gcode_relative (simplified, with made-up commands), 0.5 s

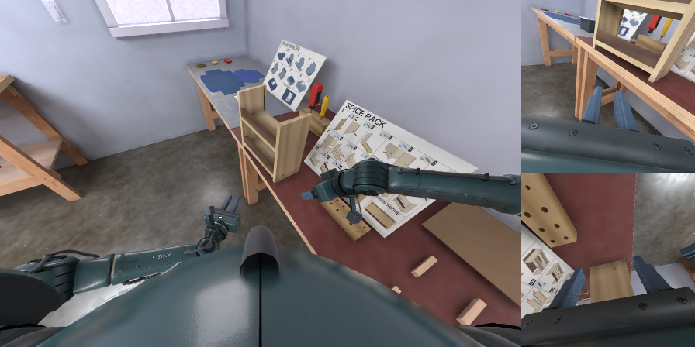R 435 -178 905, 46 25 -85, -48 88 0, 78. L 463 101 811, 95 -24 -19, -25 -97 0, 20. Base. Head 0 49. Camera 107 -1 1362, 66 0 -75, 0 -100 0

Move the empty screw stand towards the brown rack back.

M100 (base) -2.8 -10.7 0.2
